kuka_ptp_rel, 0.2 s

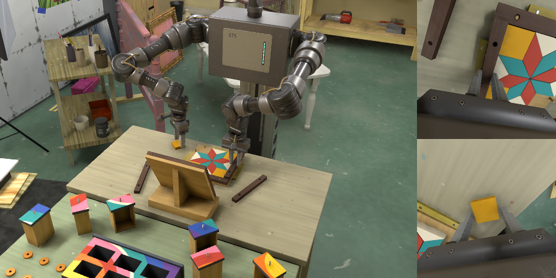R joints 74 36 -120 132 -68 -35 43, 294 -247 846, -1 0 -100, -64 -76 0, 62. L joints 81 4 -116 111 -68 -18 17, 364 54 864, 0 0 -100, 1 -100 0, 22. Torso joints 825. Base. Camera 1756 539 1948, -77 -33 -55, -40 91 1

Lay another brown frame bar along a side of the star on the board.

R: PTP_REL {A1 -0.10, A2 0.02, A3 0.01, A4 -0.10, A5 0.06, A6 -0.06, A7 -0.13}
L: PTP_REL {A1 -0.37, A2 -0.04, A3 -0.16, A4 -0.44, A5 0.17, A6 -0.24, A7 -0.38}
L: GRIP(15.7)
